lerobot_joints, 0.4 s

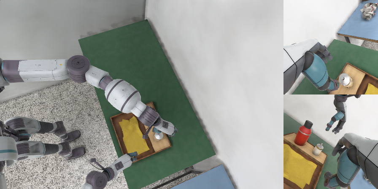R joints -10 83 -4 128 16 -37 67, 556 -402 211, 34 2 -94, 93 9 34, 38, tips 23 18 143, 23 98 145, 9 55 92. L joints 89 -8 -85 54 60 -59 36, 798 -337 253, -5 -1 -100, -86 52 4, 72, tips 21 -11 153, 30 -104 155, 6 -104 154. Torso joints 558. Base. Camera 577 -435 1387, 16 31 -94, 92 -38 4
{"right_j1.pos": -10.2, "right_j2.pos": 83.0, "right_j3.pos": -4.3, "right_j4.pos": 128.3, "right_j5.pos": 16.1, "right_j6.pos": -36.7, "right_j7.pos": 67.3, "right_grip.pos": 32, "right_thumb_x.pos": 22.5, "right_thumb_y.pos": 17.9, "right_thumb_z.pos": 143.4, "right_index_x.pos": 22.7, "right_index_y.pos": 97.9, "right_index_z.pos": 144.5, "right_middle_x.pos": 8.5, "right_middle_y.pos": 54.8, "right_middle_z.pos": 92.4, "left_j1.pos": 89.3, "left_j2.pos": -7.8, "left_j3.pos": -84.7, "left_j4.pos": 53.6, "left_j5.pos": 60.0, "left_j6.pos": -58.8, "left_j7.pos": 35.6, "left_grip.pos": 61, "left_thumb_x.pos": 21.2, "left_thumb_y.pos": -11.5, "left_thumb_z.pos": 153.2, "left_index_x.pos": 30.4, "left_index_y.pos": -104.1, "left_index_z.pos": 154.5, "left_middle_x.pos": 5.5, "left_middle_y.pos": -103.9, "left_middle_z.pos": 154.5, "t1.pos": 557.5, "forward.pos": 0.0, "left.pos": 0.0, "turn_left.pos": 0.0}

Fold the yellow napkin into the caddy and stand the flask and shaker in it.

{"right_j1.pos": -10.3, "right_j2.pos": 83.1, "right_j3.pos": -4.1, "right_j4.pos": 128.3, "right_j5.pos": 16.0, "right_j6.pos": -36.7, "right_j7.pos": 67.4, "right_grip.pos": 32, "right_thumb_x.pos": 21.8, "right_thumb_y.pos": 18.0, "right_thumb_z.pos": 143.1, "right_index_x.pos": 22.7, "right_index_y.pos": 97.9, "right_index_z.pos": 144.6, "right_middle_x.pos": 8.5, "right_middle_y.pos": 54.7, "right_middle_z.pos": 91.9, "left_j1.pos": 89.4, "left_j2.pos": -7.8, "left_j3.pos": -84.6, "left_j4.pos": 53.5, "left_j5.pos": 60.1, "left_j6.pos": -59.0, "left_j7.pos": 35.4, "left_grip.pos": 61, "left_thumb_x.pos": 21.2, "left_thumb_y.pos": -11.6, "left_thumb_z.pos": 153.2, "left_index_x.pos": 30.4, "left_index_y.pos": -104.3, "left_index_z.pos": 154.5, "left_middle_x.pos": 5.6, "left_middle_y.pos": -103.9, "left_middle_z.pos": 154.5, "t1.pos": 557.5, "forward.pos": 0.1, "left.pos": 0.1, "turn_left.pos": 0.0}
